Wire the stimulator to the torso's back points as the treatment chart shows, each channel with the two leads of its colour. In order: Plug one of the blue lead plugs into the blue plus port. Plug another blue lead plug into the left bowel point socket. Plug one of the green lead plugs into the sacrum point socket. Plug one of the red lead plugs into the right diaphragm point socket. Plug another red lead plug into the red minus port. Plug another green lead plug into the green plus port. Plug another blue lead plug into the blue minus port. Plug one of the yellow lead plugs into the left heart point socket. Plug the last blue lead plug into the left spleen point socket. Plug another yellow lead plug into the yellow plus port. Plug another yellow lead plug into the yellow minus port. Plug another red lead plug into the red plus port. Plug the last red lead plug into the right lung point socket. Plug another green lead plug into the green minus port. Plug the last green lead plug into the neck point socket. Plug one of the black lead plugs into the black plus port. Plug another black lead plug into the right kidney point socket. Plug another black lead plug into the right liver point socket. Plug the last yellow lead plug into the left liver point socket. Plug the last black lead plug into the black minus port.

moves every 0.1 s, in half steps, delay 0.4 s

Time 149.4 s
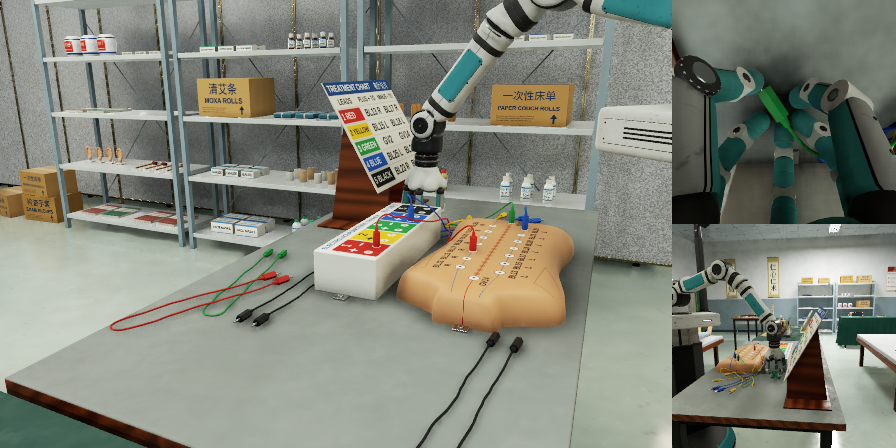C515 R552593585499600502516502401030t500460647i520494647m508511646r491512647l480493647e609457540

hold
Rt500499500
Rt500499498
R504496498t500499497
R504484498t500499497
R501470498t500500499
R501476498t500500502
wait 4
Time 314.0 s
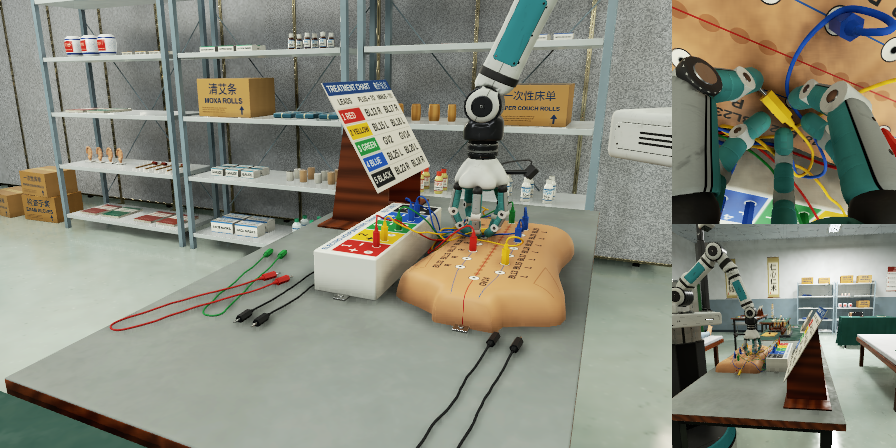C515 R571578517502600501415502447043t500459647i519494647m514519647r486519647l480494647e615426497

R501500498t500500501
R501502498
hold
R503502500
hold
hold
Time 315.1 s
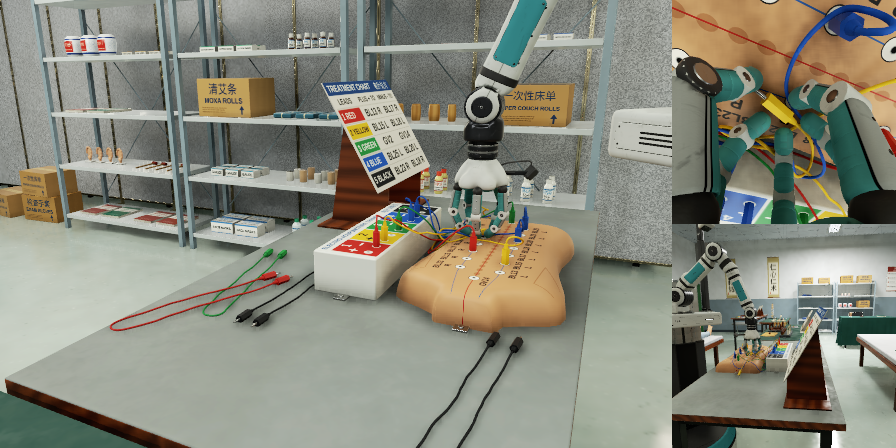C515 R570578517501600501415502447042t500459647i518494647m514518646r486519646l481493647e614426497

R494556492t500507498i503511502l499510501
R496560492t500511498i499513501m501508503r499503501l498512502
R496502502500500500500t500512497i496513500m501511504r499506502l499512501
hold
Rt500494502i502500501m501504502r500501501l500497500
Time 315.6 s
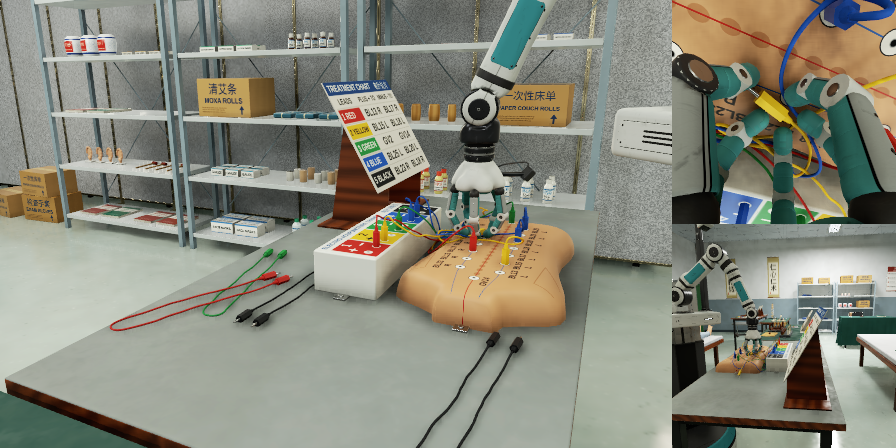C515 R569579516503600503416504447038t500460646i519488645m514513644r486517645l481490646e612428496

Rt500491503i503494501l500493500
hold
R504504501i505491502
R504502501i505490502l500499500
R503500500i506490503
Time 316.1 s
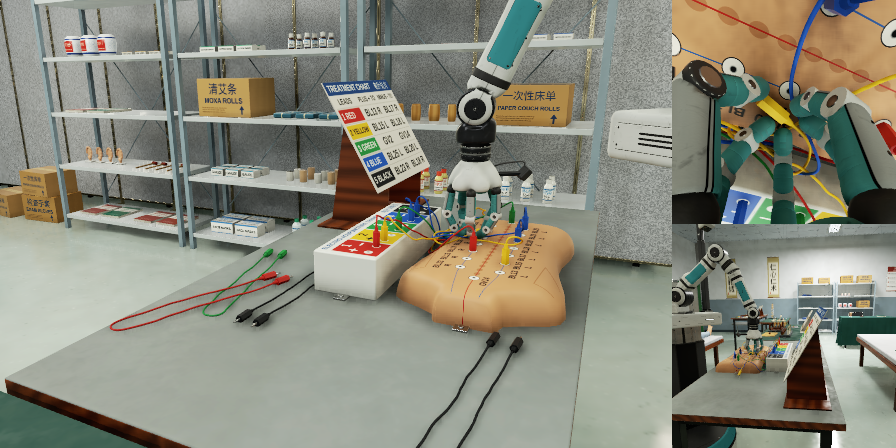C515 R568579516503600502416504446039t500462646i517498646m514516645r485518646l481497647e612427495

Ri505494503
Ri504499503
R506496499499500502500i503504502
R504490501496500505500i502508502
R503480500i501511500
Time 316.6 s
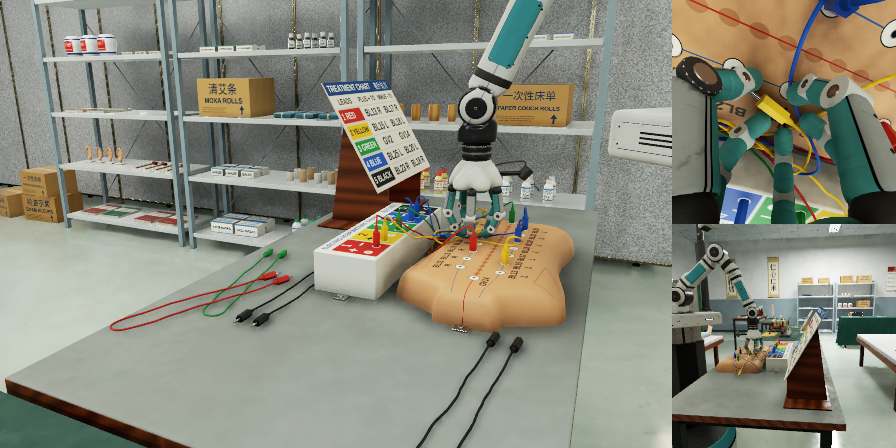C515 R568578516503600502416504447042t500459647i520489647m514517645r485519647l481494647e613427496

R503470500499500502500i497504498
R504466498i497499498
R503466500i497496499
R501476498
R501488498i500498500
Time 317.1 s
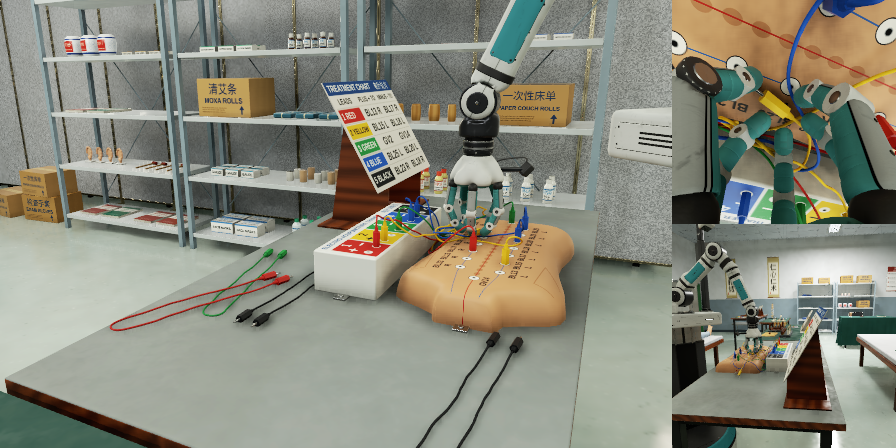C515 R568575516501600500415501447044t500459647i522499648m514520647r485520647l481494647e616424495

hold
hold
hold
hold
hold
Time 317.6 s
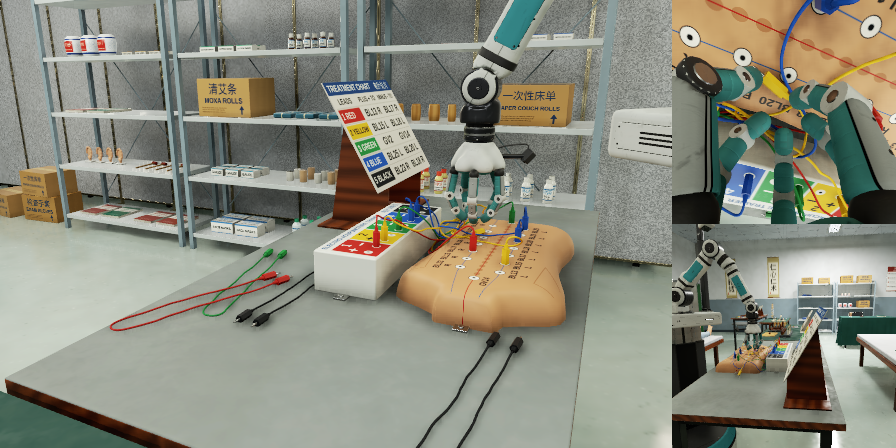C515 R568570516501600500416501447044t500459647i520494647m514520647r485520647l481494647e619421494

R503498500
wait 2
R504500501500498500500
R507498501500484500500
R510498500500472500500
R508498499500478500500
hold
R503498500
hold
R501502498
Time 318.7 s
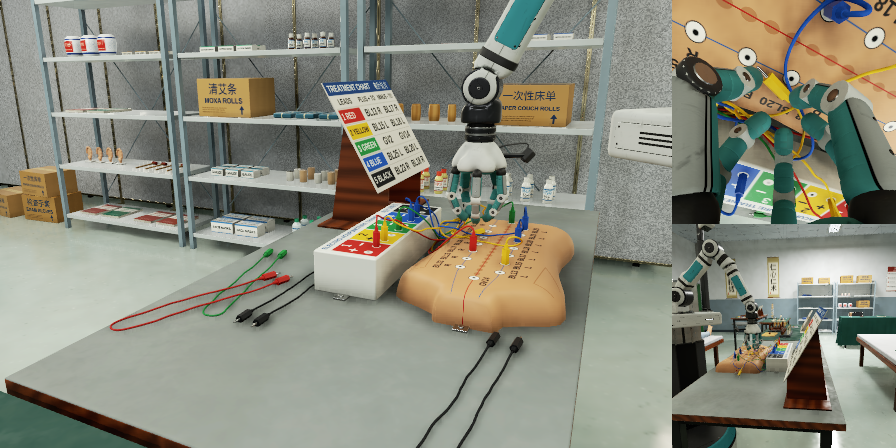C515 R569570517501600500423501436044t500459647i520494647m514520647r485520647l481494647e619421494

R500516497
R498530496503500500500
R500532497
R501524498501500498500
R503516500
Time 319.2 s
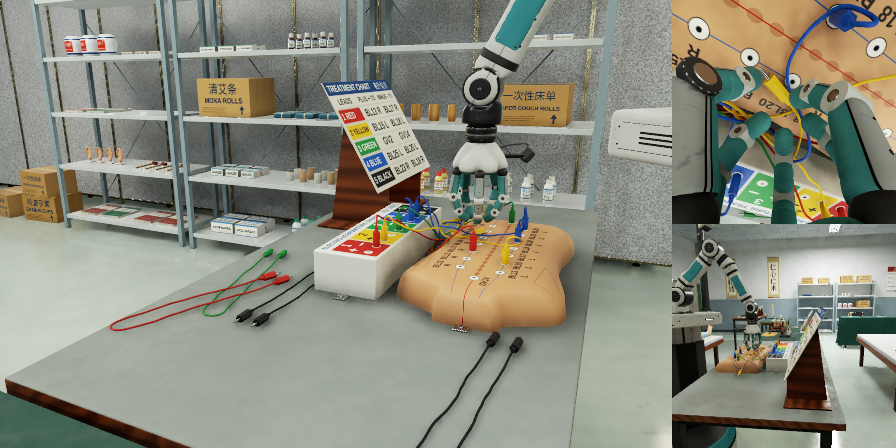C515 R569571517501600500424501435044t500459647i520494647m514520647r485520647l481494647e618422495

R503510500
R503506500
Rt500501499
Rt500502499
Rt500503498
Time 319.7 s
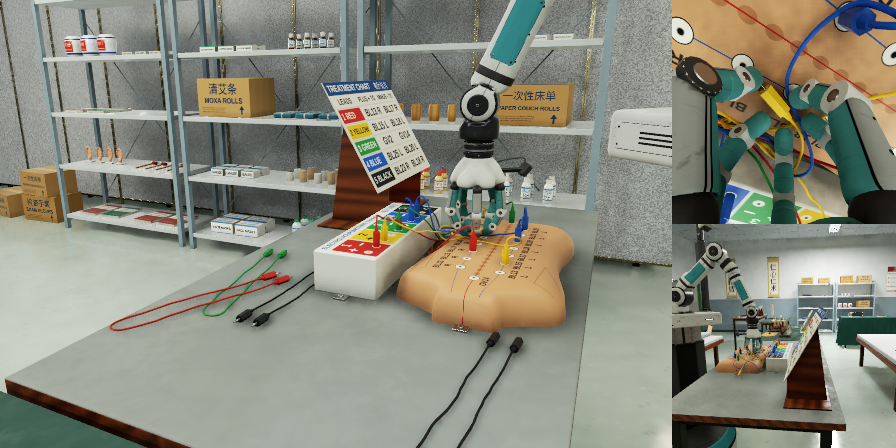C515 R569578516503600501424503435044t500459647i520494647m514520647r485520647l481494647e614426496

hold
hold
Rt500499500
Rt500498502m498497500r502497500
Rt500497502m496494500r504494500
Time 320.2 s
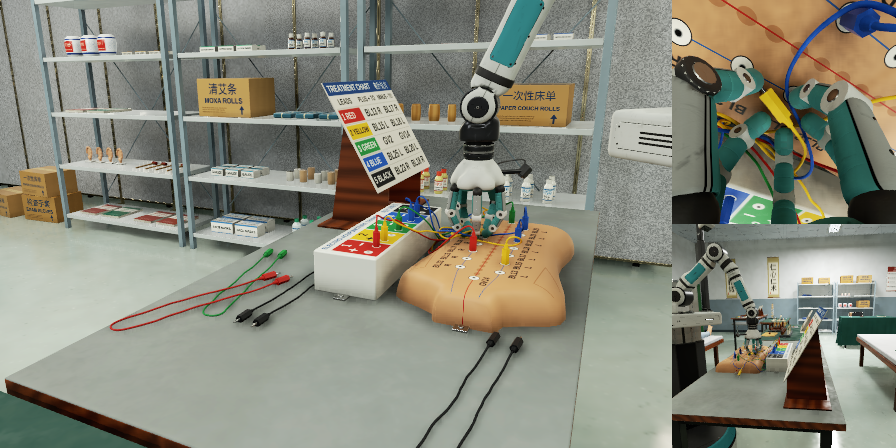C515 R569578516502600501424503435042t500461645i520494647m514520647r486520647l481494647e614427496

Rt500497503r504494500
Rm495494500r505493500
Rt500499500r504495499
Rt500501499
R504500498
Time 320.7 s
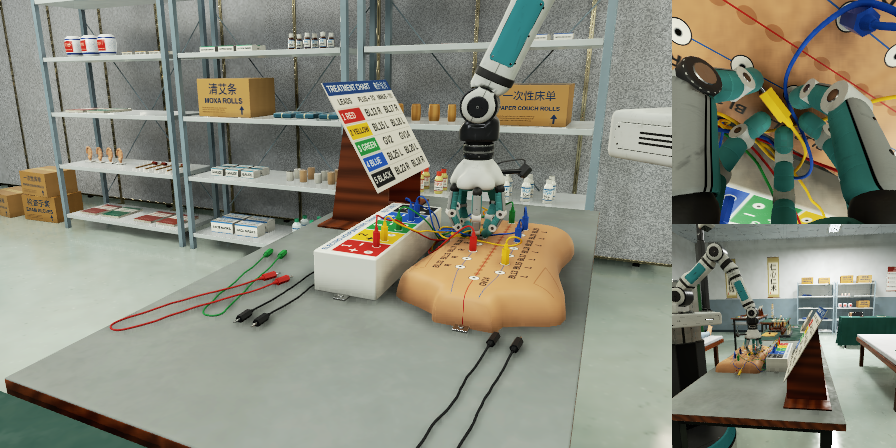C515 R569578516502600501424503435038t500459647i520494647m511516647r488516648l481494647e614427496

Rt500501499
hold
hold
R503484500
R503470500
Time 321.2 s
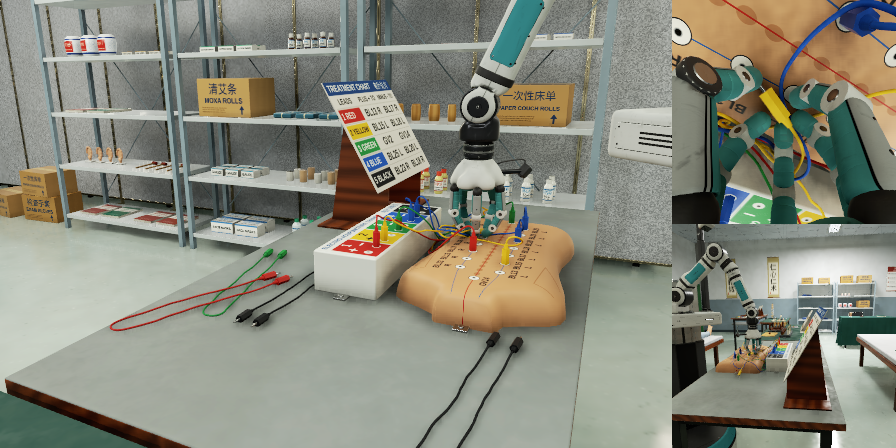C515 R569578516502600501424503435032t500459647i520494647m508512647r491512647l481494647e614427496

R501476498
hold
hold
R503498500
hold
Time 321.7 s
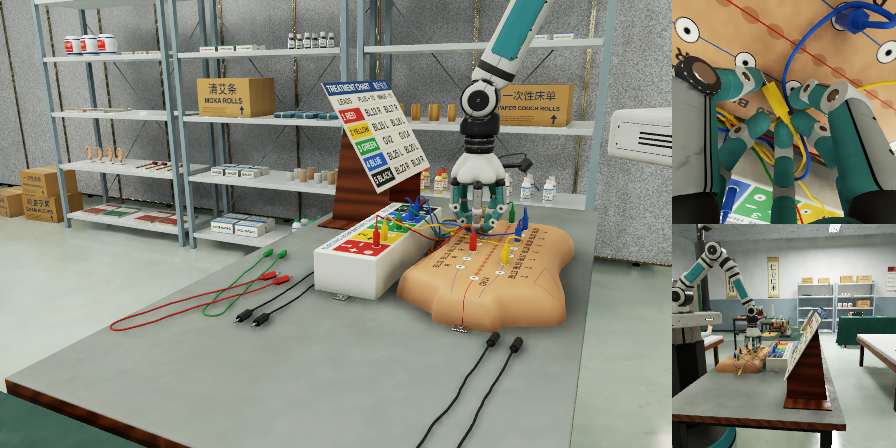C515 R569574516502600501424503435031t500459647i520494647m508512647r491512647l481494647e616424495

hold
Ri499500500m500499500l501500500
Rt500504500i495501500m498496500r503497500l504501500
R501496498t500505500i494502500m497495500r503496500l505502500
Rt500505500i494502499m496495499r503496500l505502500
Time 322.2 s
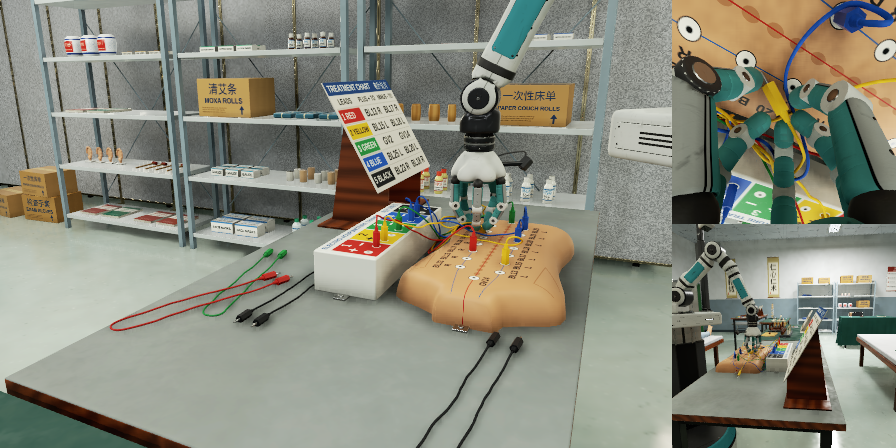C515 R569574516502600501424503435031t500459647i520494647m508512647r491512647l481494647e616424495

R503496500t500505500i494502499m495493501r504495499l506502500
R503494500t500505500i494502499m498499498r504497500l506502499
R503490500t500505500r502499499l506502499
R501488498t500505500i494502499r502500498l507503499
R501486498t500505500i499501499l502501499
